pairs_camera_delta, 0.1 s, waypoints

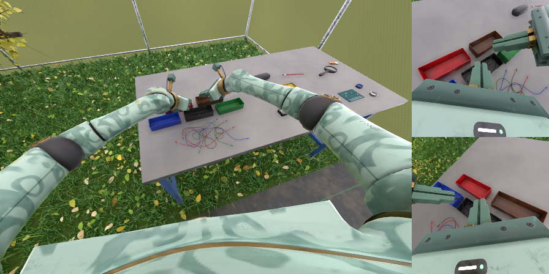R -18 -212 681, -71 2 70, 47 -73 50, 3. L -85 -174 654, 38 -24 89, 88 40 -27, 3. Camera 1420, 0 -57 -82

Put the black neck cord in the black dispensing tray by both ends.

R: position x=+1 y=+32 z=+43 rotation rx=-1.5 ry=+2.9 rz=-1.6 grip=-2 | L: position x=+1 y=+26 z=+46 rotation rx=+0.9 ry=+0.4 rz=-0.4 grip=-3
